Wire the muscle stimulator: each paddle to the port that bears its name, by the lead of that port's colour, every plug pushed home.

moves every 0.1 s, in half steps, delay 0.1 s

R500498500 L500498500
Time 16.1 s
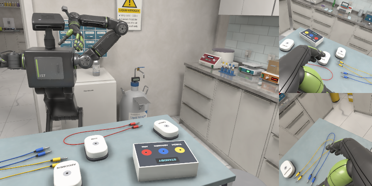C520 R338559480575558467442532425096t515488623i521606624m504606625r487607622l472604602e252560528 L407540541461568438414495550096t515512623i521394624m504394625r487393622l472396602e471519616

Lm500502500
Li498500500m500519499r500511501l500502501
Li496500500m500544485r500542494l502524507
Li495500500m502556462r502564467l506554496
Lm502543456r503553448l507562468
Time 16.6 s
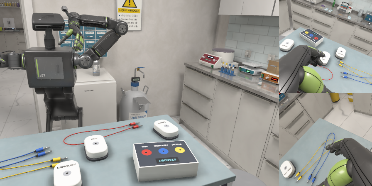C520 R338559479575558467442532425096t515488623i521606624m504606625r487607622l472604602e252560528 L407540541461568438414495550087t515512623i518395624m504426618r487420621l473409608e471519616

Li498500500m502519467r502525452l504540454
Lm501505486
Lm500502493l501500485
Lm500500495r500500498l501500497
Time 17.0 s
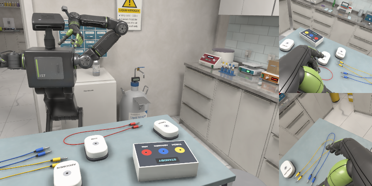C520 R338559479575558467442532425096t515488623i521606624m504606625r487607622l472604602e252560528 L407540541461568438414495550072t515512623i516395624m506456579r490460568l478461564e471519616

L501500501r500500499l501500498
L500504500503500506500
L497508497506500514500l500500498
L494512494510498524500l500500498e506506503
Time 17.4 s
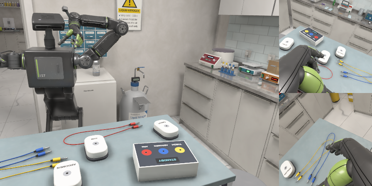C520 R338559479575558467442532425096t515488623i521606624m504606625r487607622l472604602e252560528 L406541541459568439414492550072t515512623i516395624m506456574r490460566l479461562e471519616

L493518490514496534500e506508506
L490520487518496544500e510512504
L487520484522494554500e513516502
L486516483524490564500e516518502
